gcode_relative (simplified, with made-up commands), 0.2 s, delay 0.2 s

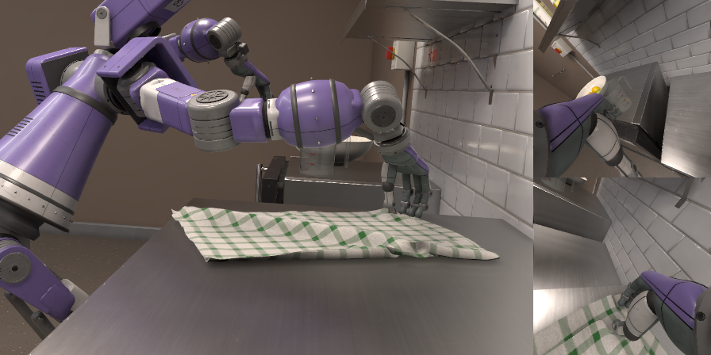R 328 -705 925, -1 0 -100, 100 4 -1, 29, tips 15 29 123, 21 71 125, 4 76 124, -12 75 122. L 475 -95 1074, 0 0 -100, -100 0 0, 96, tips 15 12 123, 21 -106 124, 4 -106 125, -13 -107 122. Camera -613 -1390 1144, 66 74 -15, 75 -66 6

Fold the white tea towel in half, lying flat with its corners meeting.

T1 G91 G1 X0.0 Y-0.1 Z7.1 A0.0 B0.0 C-0.5 S9.2
T1 M100 (thumb) -1.3 -8.4 3.3
T1 M100 (index) 0.2 6.1 2.9
T1 M100 (middle) 0.0 3.1 0.6
T1 M100 (ring) 0.0 2.1 0.0
